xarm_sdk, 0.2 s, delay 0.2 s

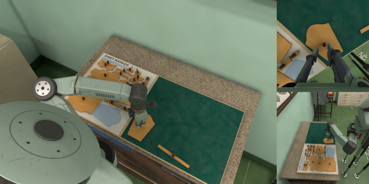R 506 26 68, 0 1 -100, -57 -82 -1, 28. Base. Camera 136 -262 1042, 44 34 -84, 59 -81 -2
arm.set_servo_cartesian([506.0, 25.8, 67.6, -179.4, 0.2, -34.9])
arm.set_gripper_position(198)
base.move(0.0, 0.0, 0.0)

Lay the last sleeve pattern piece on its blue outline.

arm.set_servo_cartesian([507.0, 19.9, 63.6, -179.9, -0.1, -34.9])
base.move(-0.1, 0.1, 0.0)
